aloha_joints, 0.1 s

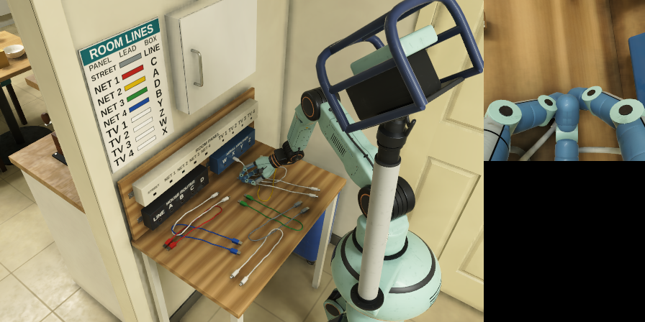R joints 28 58 97 99 50 -92, 583 -116 16, 63 49 -60, 76 -54 36, 2, tips 0 -4 144, 10 6 147, 11 -4 129. Torso joints 301. Base. Camera -186 913 1200, 46 -61 -64, -80 -60 -1
[0.481, 1.015, 1.696, 1.733, 0.868, -1.601, 0.01, 0.000, -0.004, 0.144, 0.010, 0.006, 0.147, 0.011, -0.004, 0.129, 0.301, 0.000, 0.000, 0.000]

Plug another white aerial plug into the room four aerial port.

[0.481, 1.015, 1.696, 1.733, 0.869, -1.601, 0.00, 0.000, 0.001, 0.141, 0.009, 0.005, 0.147, 0.007, -0.004, 0.132, 0.301, 0.000, 0.000, 0.000]
